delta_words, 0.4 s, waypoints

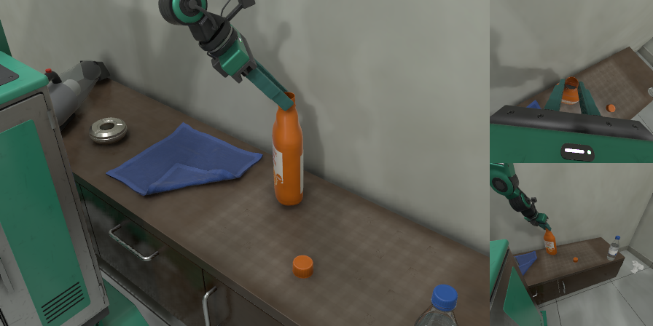R 45 546 982, 63 77 10, 16 0 -99, 34. Camera 797, -3 58 81, 100 6 0

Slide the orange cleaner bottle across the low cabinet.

R left 1 down 6 near 1 open 36
